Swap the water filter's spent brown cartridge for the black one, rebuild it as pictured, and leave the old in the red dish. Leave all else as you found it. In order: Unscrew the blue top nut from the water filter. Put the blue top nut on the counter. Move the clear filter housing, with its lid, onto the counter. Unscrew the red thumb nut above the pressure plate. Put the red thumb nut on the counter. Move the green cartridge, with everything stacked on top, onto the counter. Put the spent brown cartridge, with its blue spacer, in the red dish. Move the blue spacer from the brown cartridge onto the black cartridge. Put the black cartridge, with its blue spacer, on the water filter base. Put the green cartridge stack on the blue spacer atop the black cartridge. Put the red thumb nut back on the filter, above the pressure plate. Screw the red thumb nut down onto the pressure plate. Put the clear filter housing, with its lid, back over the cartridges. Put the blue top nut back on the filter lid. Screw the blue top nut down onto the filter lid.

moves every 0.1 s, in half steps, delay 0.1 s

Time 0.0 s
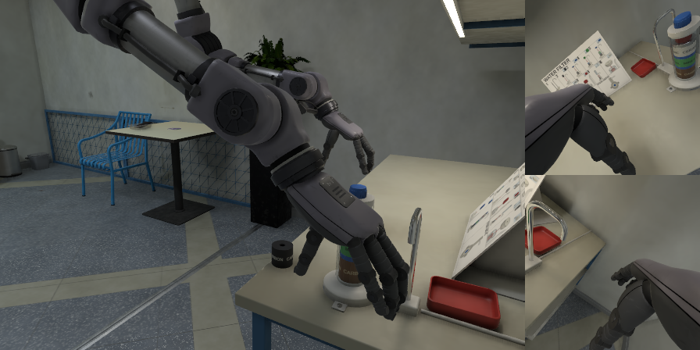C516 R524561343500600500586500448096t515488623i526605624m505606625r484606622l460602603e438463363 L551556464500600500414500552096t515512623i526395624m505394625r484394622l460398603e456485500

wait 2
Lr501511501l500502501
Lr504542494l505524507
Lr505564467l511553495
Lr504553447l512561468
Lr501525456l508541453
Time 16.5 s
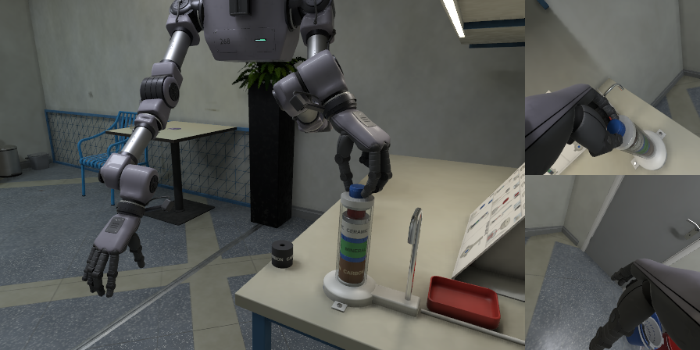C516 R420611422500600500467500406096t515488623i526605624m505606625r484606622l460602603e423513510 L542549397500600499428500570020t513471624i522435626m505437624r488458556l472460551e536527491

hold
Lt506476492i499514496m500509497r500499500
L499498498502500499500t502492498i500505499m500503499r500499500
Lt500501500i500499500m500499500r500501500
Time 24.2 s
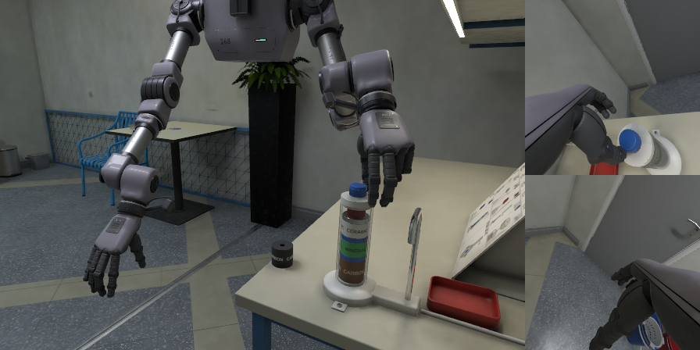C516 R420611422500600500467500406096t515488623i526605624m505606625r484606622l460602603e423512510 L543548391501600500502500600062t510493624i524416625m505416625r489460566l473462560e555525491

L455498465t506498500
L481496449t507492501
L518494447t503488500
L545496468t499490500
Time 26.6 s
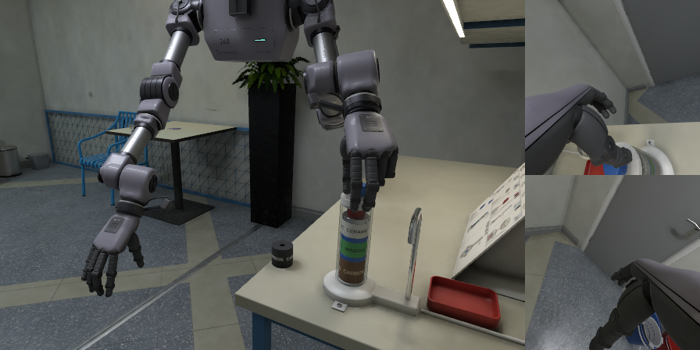C516 R419610422500600500467500406096t515488623i526605624m505606625r484606622l460602603e422513510 L539548382500600500502500600061t519492624i524416625m505416625r489460566l473462560e549522484

L551500504t498496500
L536502531t497499500
L509502547
L481500543t498503500
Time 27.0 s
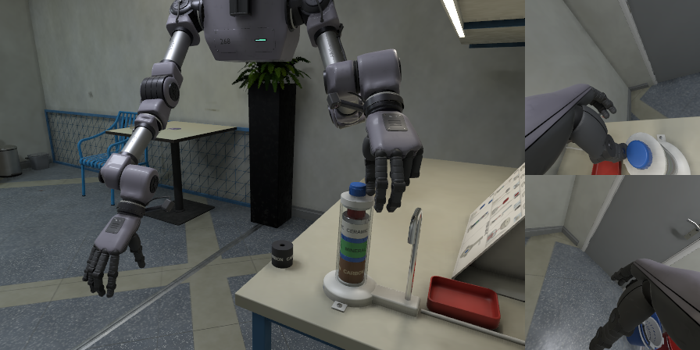C516 R420611422500600500467500406096t515488623i526605624m505606625r484606622l460602603e423513510 L546548387500600500502500600057t515488624i524416625m505416625r489460566l473462560e557523489

L457500523
L450500493
L459498464t504496501
L486498450t503492501
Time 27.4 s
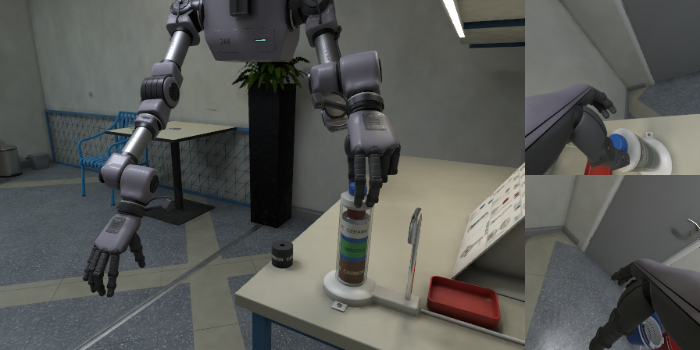C516 R419611423500600500467500406096t515488623i526605624m505606625r484606622l460602603e423513510 L538548388500600501502499600067t516498624i524416625m505416625r489460566l473462560e550524488

L521498448t500491501
L544498473t498494500
L551500502t498497500
L535500529t498500499
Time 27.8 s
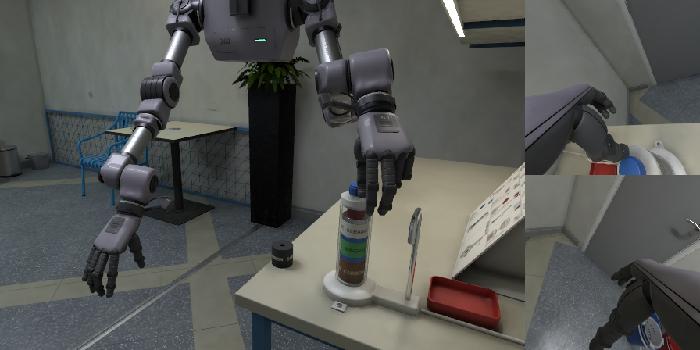C516 R420611422500600500467500406096t515488623i526605624m505606625r484606622l460602603e423513510 L545548382500600500502500600057t516488625i524416625m505416625r489460566l473462560e554521484

L509500545t499502499
L485500550t500503500
L466502547t501503500
L464502535
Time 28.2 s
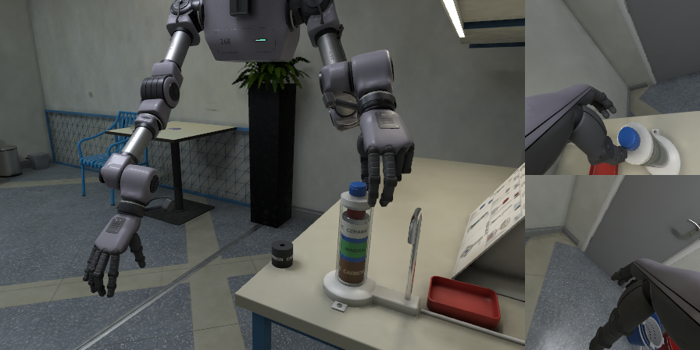C516 R420611422500600500467500406096t515488623i526605624m505606625r484606622l460602603e423513510 L543548393500600500502500600060t514491624i524416625m505416625r489460566l473462560e557526493

L482500516
L497498503
hold
hold
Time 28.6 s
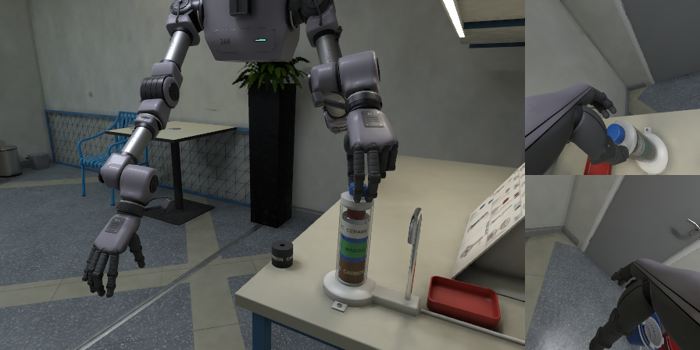C516 R420611422500600500467500406096t515488623i526605624m505606625r484606622l460602603e423513510 L541548395500600500502500600060t515491624i524416625m505416625r489460566l473462560e555527494

L502498508
L506496513t500497500i500502500m500502500
L505496509t500494500i499506500m500505500
L503498503t500491500i499509500m500508500
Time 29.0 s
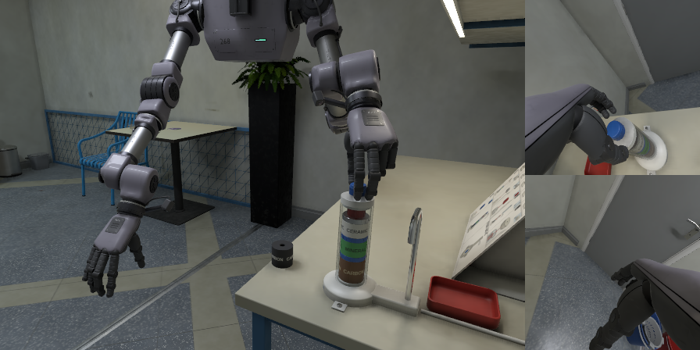C516 R420611422500600500467500406096t515488623i526605624m505606625r484606622l460602603e423513510 L541548397500600500502500600058t515490624i524417625m505417625r489460566l473462560e556527496

Lt500489500i499511500m500510500
L500500500t500489500i499511500m500511500
Lt500490500i499511500m500511500
Lt500491500i499511500m500511500
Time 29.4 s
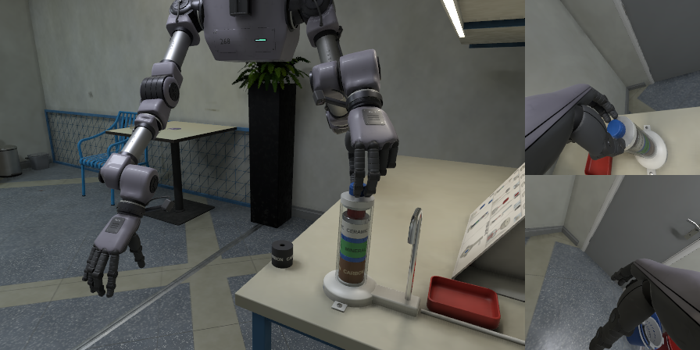C516 R420611422500600500467500406096t515488623i526605624m505606625r484606622l460602603e423513510 L541547397500600500502500600034t515478624i523430625m505428625r489460566l473462560e557527496

Lt500491500i499510500m500512500
Lt500501500i500501500m500499500
Lt501494498i500502499m500500499r500500499l500500499
Lt502487496i500504498m500502497r500500497l500500497
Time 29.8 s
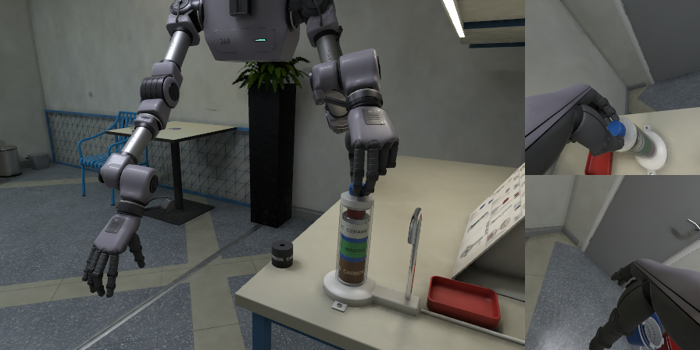C516 R420611422500600500467500406096t515488623i526605624m505606625r484606622l460602603e423513510 L541547397500600500502500600025t515475625i522435626m505434625r489460566l473462559e557527496

Lt502483495i499507497m500506497
Lt501486496i499508497r500500497
L500496500t501485496i499510497m500508497r500500497l500500498
L500492500m500508498r500500497l500500498
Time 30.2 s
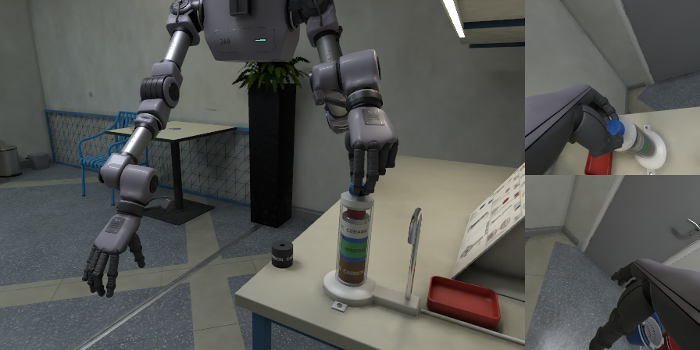C516 R420611422500600500467500406096t515488623i526605624m505606625r484606622l460602603e423513510 L541547397500600500502500600022t515472624i522435625m505435624r489460563l473462557e557527496

L500490500r500500497l500500498
L500490500r500500497l500500498
L500492500
Lr500499497l500499498
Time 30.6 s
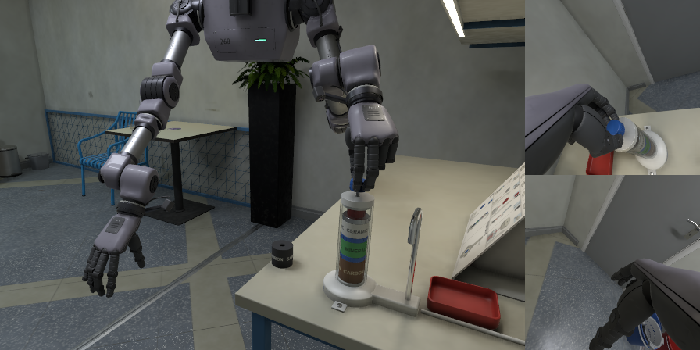C516 R420611422500600500467500406096t515488623i526605624m505606625r484606622l460602603e423513510 L541545397500600500502500600022t515472624i522436625m505436625r489460559l473462554e557527495

hold
hold
L502484499r500499499l500499499
L505466503
